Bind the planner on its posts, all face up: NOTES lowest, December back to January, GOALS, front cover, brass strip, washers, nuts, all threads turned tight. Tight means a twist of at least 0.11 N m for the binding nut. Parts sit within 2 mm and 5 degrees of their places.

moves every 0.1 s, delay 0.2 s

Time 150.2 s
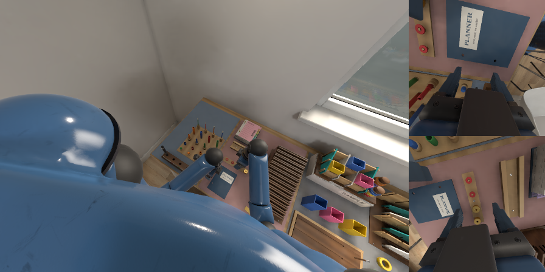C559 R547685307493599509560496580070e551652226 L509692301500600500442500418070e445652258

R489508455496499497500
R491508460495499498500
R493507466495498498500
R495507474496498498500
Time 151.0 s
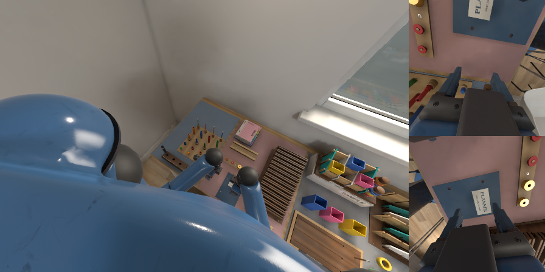C559 R540692280500600500557500582070e553652203 L509692301500600501443501418070e445652258

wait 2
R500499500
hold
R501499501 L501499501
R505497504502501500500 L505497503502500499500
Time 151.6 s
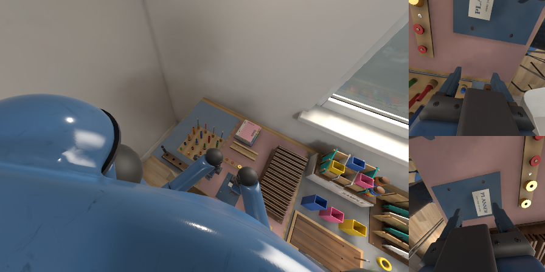C559 R540692280500600500557500582070e553652203 L509692301500600501443501418070e445652258

R510494508505502501500 L509494506505499497500
R513491510508502500500 L512491509508499496500
R515490511509501497500 L512490511509499495500
R514489511510500495500 L512489512510499495500
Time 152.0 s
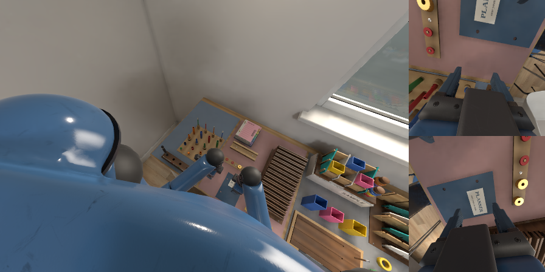C559 R544690283500600507559494581070e553652202 L513690303504600507444508418070e445652258

R512489510511499493500 L512490511510500495500
R509490509510498492500 L511490510510500495500
R506492507508498492500 L508492507509500497500
R503496504505498495500 L504496504505500498500
